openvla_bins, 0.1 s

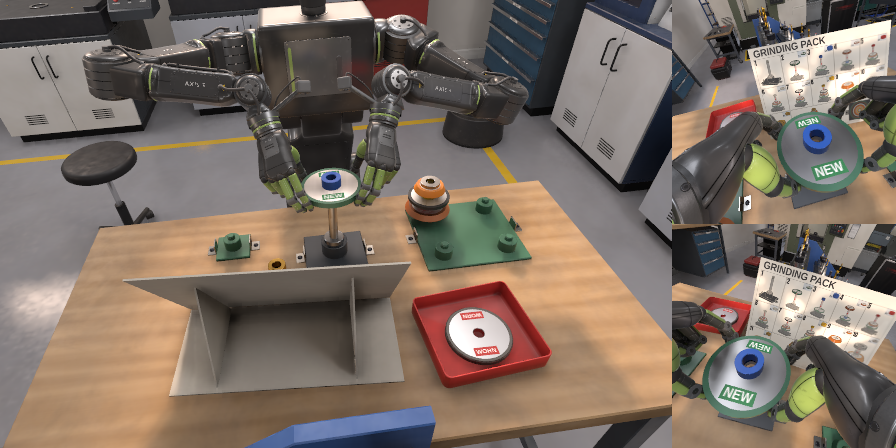R -61 -65 889, 45 65 61, 1 68 -73, 72, tips 10 2 124, 22 91 125, 6 89 125, -10 40 64, -21 39 58. L 42 -76 897, -41 74 54, -21 -65 73, 72, tips 11 -4 124, 22 -92 125, 6 -90 125, -10 -41 64, -22 -40 58. Base. Camera 723, -4 -75 -66

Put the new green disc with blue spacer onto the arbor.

128 130 130 128 128 128 185 128 128 128 128 128 128 128 128 128 128 128 128 128 128 128 128 130 130 128 128 128 186 128 128 128 128 128 128 128 128 128 128 128 128 128 128 128 128 128 128
